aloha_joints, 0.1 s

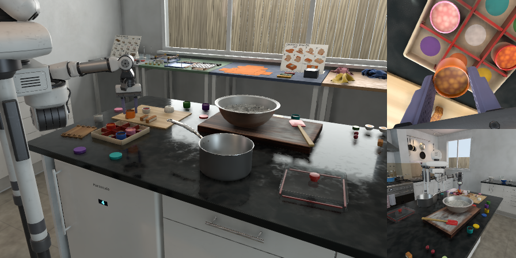R joints -86 99 78 116 77 96 82, 625 192 103, 1 -1 -100, -92 40 -1, 42. Torso joints 655. Base. Camera 16 -1127 557, 55 75 -36, 80 -59 0
[-1.493, 1.724, 1.367, 2.017, 1.342, 1.678, 1.432, 0.38, 0.655, 0.000, 0.000, 0.000]

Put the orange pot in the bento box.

[-1.524, 1.696, 1.403, 2.021, 1.391, 1.654, 1.460, 0.34, 0.655, 0.000, 0.000, 0.000]
